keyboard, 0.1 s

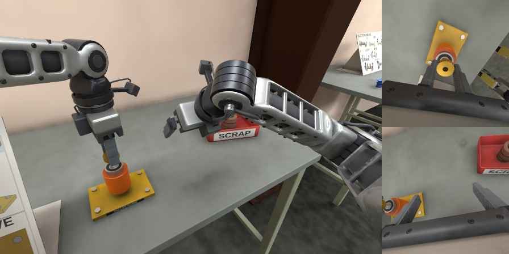R -3 249 400, -32 72 62, 89 0 46, 110. L -182 279 330, 0 100 0, 62 0 -79, 33. Base. Camera 413, 0 53 85, 100 0 0

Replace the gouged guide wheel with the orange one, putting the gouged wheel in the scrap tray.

L> f3 x33
